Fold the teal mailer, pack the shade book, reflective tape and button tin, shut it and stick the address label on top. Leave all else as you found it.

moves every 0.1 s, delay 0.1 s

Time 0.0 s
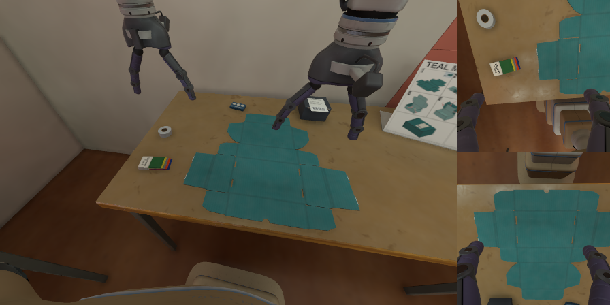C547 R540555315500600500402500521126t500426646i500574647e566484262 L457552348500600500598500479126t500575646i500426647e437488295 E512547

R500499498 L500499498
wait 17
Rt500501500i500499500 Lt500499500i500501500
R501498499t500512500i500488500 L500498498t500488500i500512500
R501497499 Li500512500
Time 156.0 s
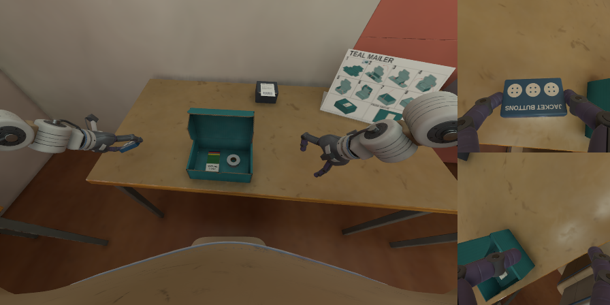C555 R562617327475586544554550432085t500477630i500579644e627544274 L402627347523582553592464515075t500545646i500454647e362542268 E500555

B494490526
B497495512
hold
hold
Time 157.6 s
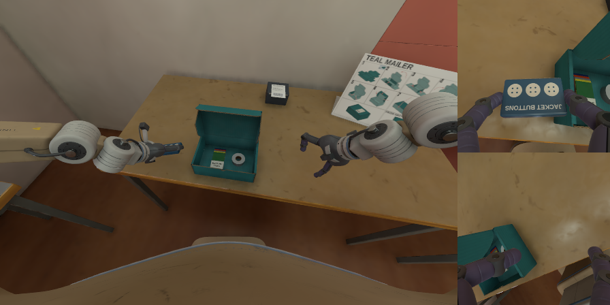C555 R562617327475586544554550432085t500477630i500579644e627544274 L445628342521575563597477495075t500545646i500454647e377547286 E500555

L564500491508507506500
L563500491508507506500
L562500492508506506500
L551501500506504505500
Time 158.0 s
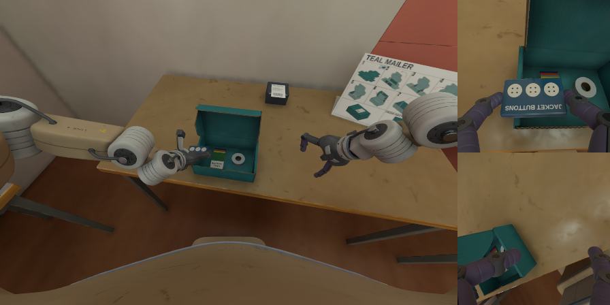C555 R562617327475586544554550432085t500477630i500579644e627544274 L471628338521569569598486484075t500545646i500454647e399555299 E500555

L536503510504502504500
L520506519502501504500
L509507525501500503500
L504508527501499502500
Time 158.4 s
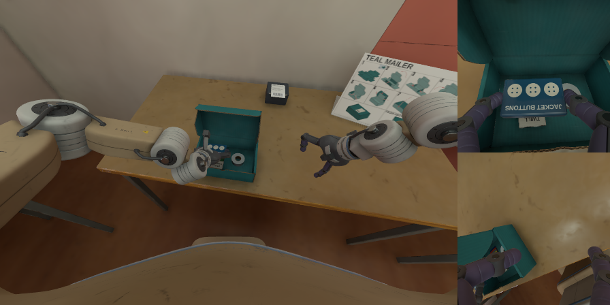C555 R561617327475586544554550432085t500477630i500579644e627544274 L485631344519567572598493481075t500545646i500454647e418559303 E500555

L502510524501499502500
L501516518501499503500
L501523512501499503500
L500526507500499503500
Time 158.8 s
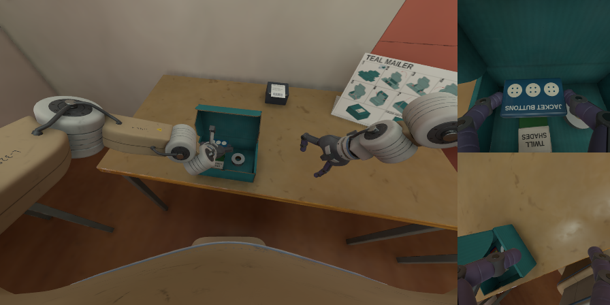C555 R561617327475586544554550432085t500477630i500579644e627544274 L486637353515567573598498482075t500545646i500454647e424559304 E500555

L499526505500499502500
L498524504
L499522502
L499516500
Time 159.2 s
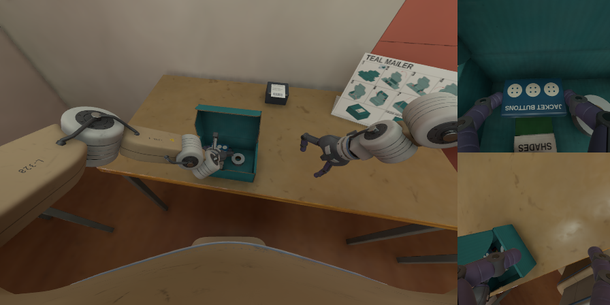C555 R561617327475586544554550432085t500477630i500579644e627544274 L487648356512567573599500484075t500545646i500454647e430564302 E500555

L498511499
L498505498
hold
hold
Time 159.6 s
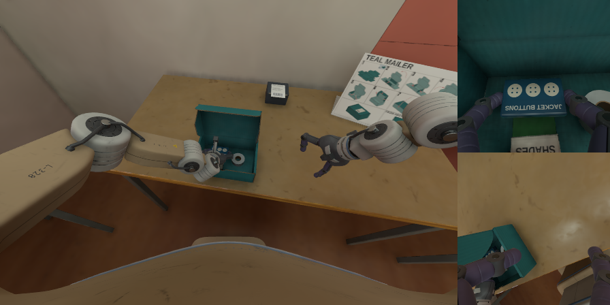C555 R561617327475586544554550432085t500477630i500579644e627544274 L487652356512567573599500483075t500545646i500454647e432566301 E500555

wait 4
L498499499
hold
hold
hold
Rt500483512i500489502
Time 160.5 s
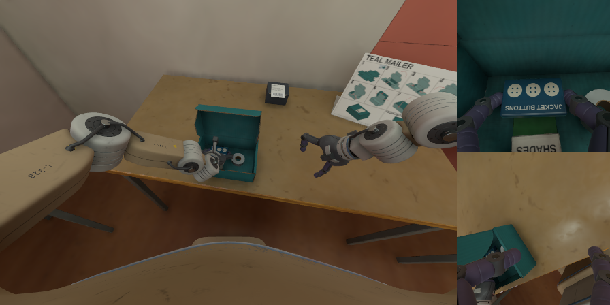C555 R561617327475586544554550432085t500477630i500579644e627544274 L486653355512567573599500483075t500545646i500454647e432566301 E500555

Rt500466517i500495502
Rt500451513
hold
Rt500482499
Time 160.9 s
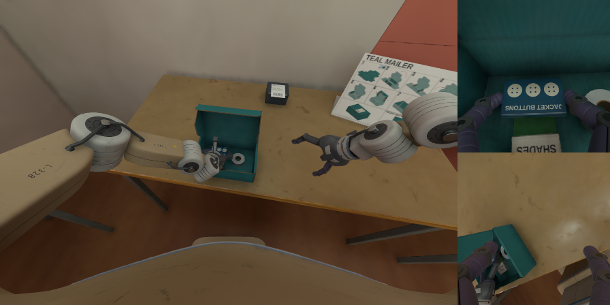C555 R561617327475586544554550432114t500444647i500574646e627544274 L486653355512567573599500483075t500545646i500454647e432566301 E500555

hold
hold
hold
hold
R500481499497505510500t500512500i500487500 Lt500493500i500511500
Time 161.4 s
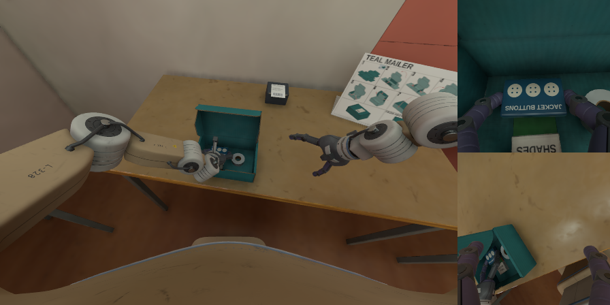C555 R561617327475586544554550432126t500425646i500575646e627544274 L486653355512567573599500483075t500545646i500454647e432566301 E500555

R500465500494511520500t500513500 L499496499t500501500i500500501
R497457502491515526500t500511500i500489500 L499485498t500502500i500498500
R492459505488516527500t500507500i500489500 L499472496t500504500i500496500
R483467512484517525500t500505500i500488500 L497462494500501499500t500506500i500494500
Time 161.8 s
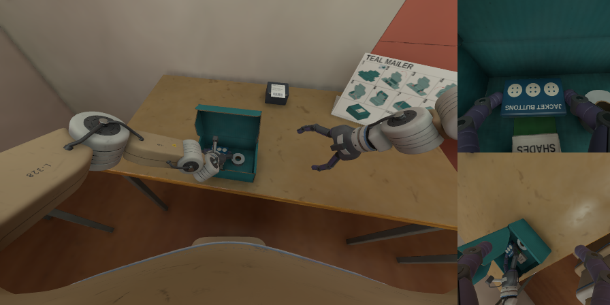C555 R561606327461582542532555423107t500438646i500562647e631541266 L486650355512567573599500483078t500547646i500452647e431565301 E500555

R475476518481519523500t500505500i500489500 L497458490500501497500i500495500
R469486522478519520500t500506499i500489499 L495463482499502496500i500498500
R466491524476519519500t500507500i500488494 L494469472499502495500
R464494525476519518500t500508500i500488490 L492477463499501495500
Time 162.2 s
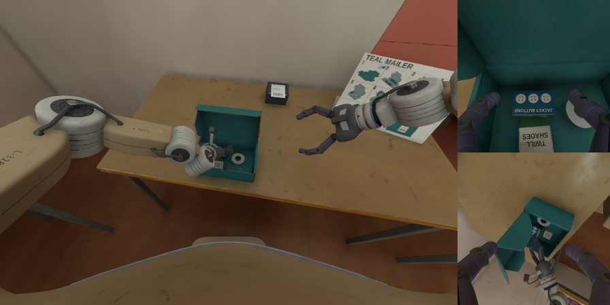C555 R553597333447577535498541409090t500444646i500550647e628540271 L486637352515567573598497482089t500552646i500448647e423558304 E500555

R464495524476519517500t500508500i500487486 L492481460497499493500
R465495524477519517500t500508496i500489489 L495481470492494485500
R465495525477519517500t500508493i500496493 L497482482486489478500
R465495525476519517500t500508490i500497497 L498489486480485475500
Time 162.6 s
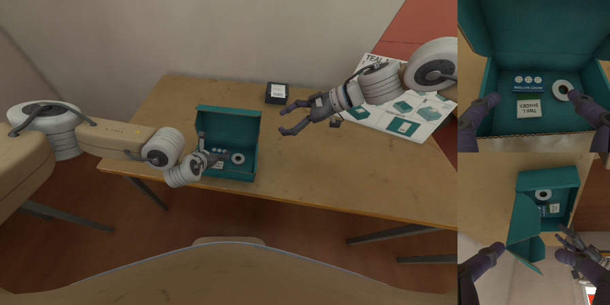C555 R537594344434571524463497407059t500455645i500532633e618543284 L483627337524568569597483484089t500553646i500448647e413560302 E500555

R464495525476520517500t500512488i500499500 L498497483477483476500
R465495524477519517500t500511493i500497499 L499505479476482479500
R465496523477519517500t500510500i500486495 L500508476476482480500
R467495522478518517500t500497502i500499500 L500510474475482480500
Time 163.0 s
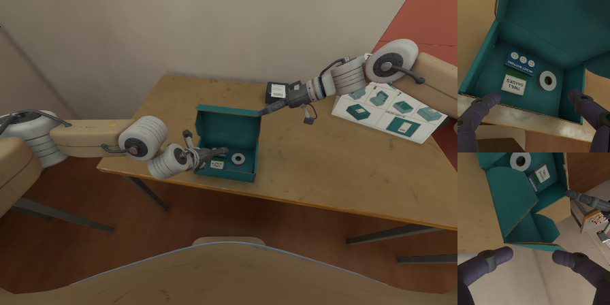C555 R523593355424561520446457428043t500469632i500529630e606548293 L483625330534577554586451516089t500553646i500448647e405562298 E500555

R470496519481516514500t500497497i500503501 L499511474474482480500
R482497511489510509500t500498496i500507503 L499512475474482481500
R493498504496505503500t500502496 L499512475475482481500
Rt500505499i500490497 L499511475475483480500
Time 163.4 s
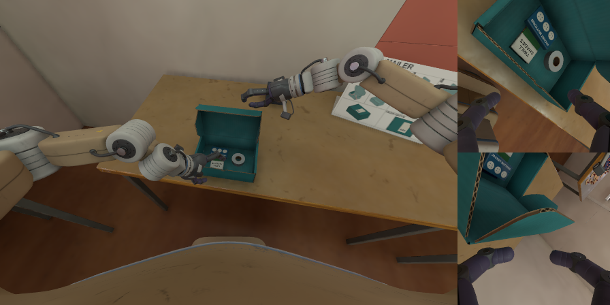C555 R511591363417551522445430454042t500469631i500527630e596553298 L483631320544583535561444555089t500553646i500448647e398568293 E500555

R500498498t500501499i500501500 L499511474475483480500
Ri500502500 L499512474474482480500
Rt500499500 L500514476475483481500
L502518484480486483500
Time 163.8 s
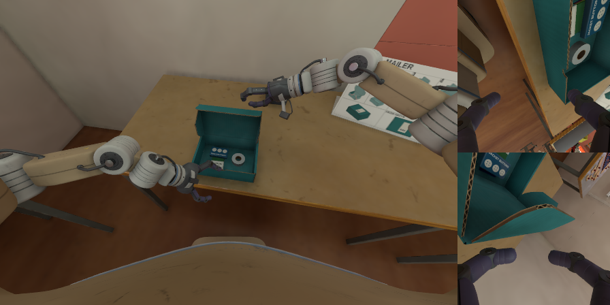C555 R511591364417551523444430456038t500471630i500526630e596553298 L484636309560578519528458586089t500553646i500448647e388575283 E500555

L505523491484488486500
L508523502491493492500
L509519510
L508512513
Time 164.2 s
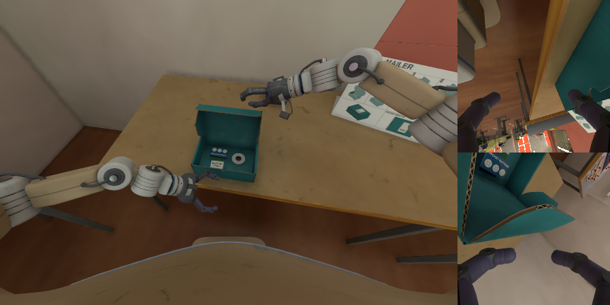C555 R511591364417551523444430456040t500471630i500528630e596553298 L486644305571569512507476597089t500553646i500448647e386583275 E500555

L505505513500500500500
L502500508
hold
hold
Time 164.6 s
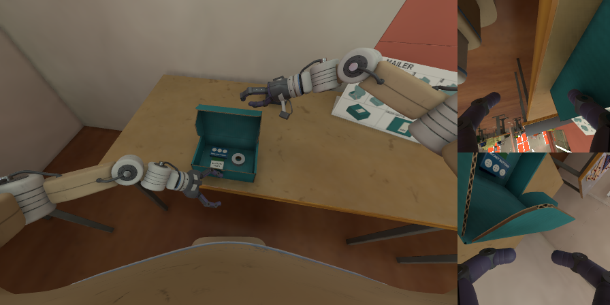C555 R511591364417551523444430456040t500471630i500528630e596553298 L488648310572569512507477597089t500553646i500448647e390584277 E500555

hold
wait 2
R501499498 L501499499
hold
hold
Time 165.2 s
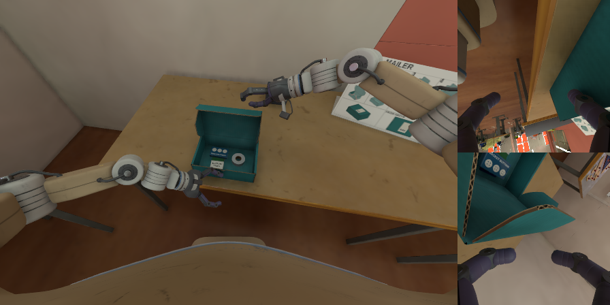C555 R512591364417551523444430456040t500471630i500528630e596553298 L488648310572569512506477597089t500553646i500448647e391584277 E500555

L500499499
hold
R500499498
R498504499
R496510499
R494514499
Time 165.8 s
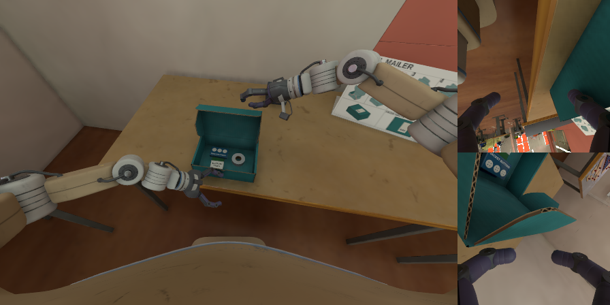C555 R511593364417551523445430455040t500471630i500528630e596554298 L488648310572569512506477597089t500553646i500448647e391584277 E500555

R494514500
R494514499501499500500
R495514498503498498500
R497511495507494493500
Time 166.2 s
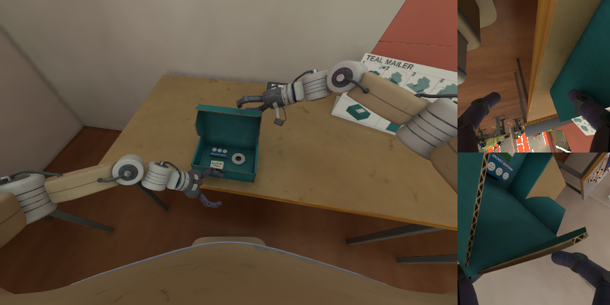C555 R509599364417551522445430454040t500471630i500528630e593557298 L488648310572569512506477597089t500553646i500448647e391584277 E500555

R498507493511491488500
R498506491513489485500e494482507
R498509490513488485500i500499501
R498511487512489486500i500498501
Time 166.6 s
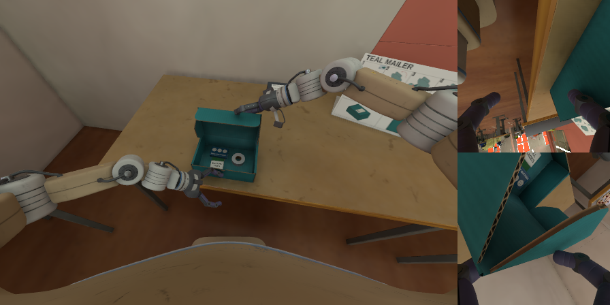C555 R508603362423561520442448437043t500471630i500530630e592553300 L488648311572569512506477597089t500553646i500448647e391584277 E500555

R497513484512491487500
R496514480512491486500i500496501
R496515477513491485500
R495513476514490484500i500496500
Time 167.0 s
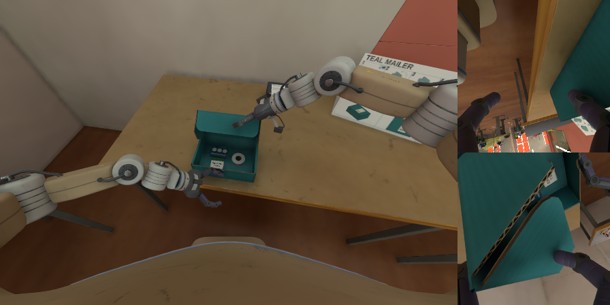C555 R507608356432570521444468424043t500471630i500531631e592550301 L488648311572569512506477597089t500553646i500448647e391584278 E500555

R495514476514490483500i500496500
R495515477513490483500
R495514479512490484500
R497510486507494489500
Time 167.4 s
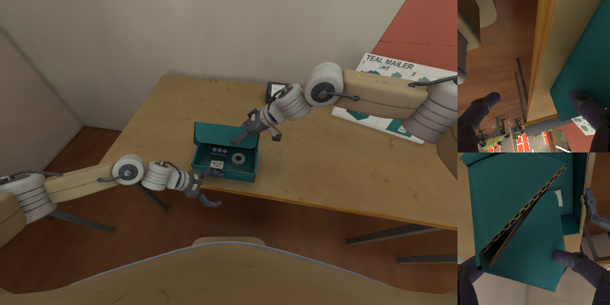C555 R505614347447580528452499412043t500470630i500529631e590548302 L488648311572569512506477597089t500553646i500448647e391584278 E500555

Ri500496499
Rt500502500
R501500499500500500500
R500501498501499499500t500501500i500498499
R499506493506496496500
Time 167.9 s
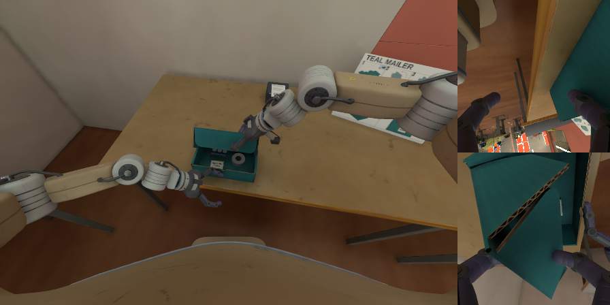C555 R504616344452583529456506410043t500470630i500529631e587547303 L488648311572569512506477597089t500553646i500448647e391584278 E500555

R497513488512493493500
R496516486516492492500t500500499i500498499
R496517486517492492500 L499499499
R496517488517492493500 L492499496
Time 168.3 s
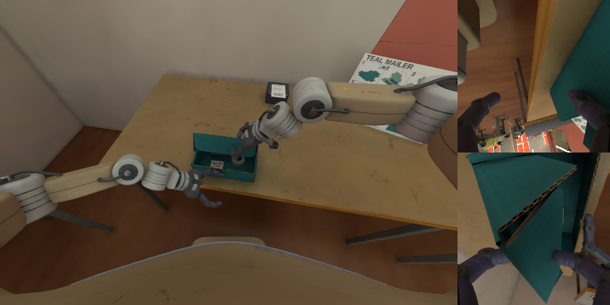C555 R503620341456582537465522409043t500469630i500529630e586549303 L488648311572569512506477597089t500553646i500448647e391584278 E500555

R496517489517492494500t500501500i500499500 L484499492
R496517490516492496500 L479498491
R496516490514493497500e500514497 L477497492
R496514490508495497500t500500501i500498500e496509499 L474495495
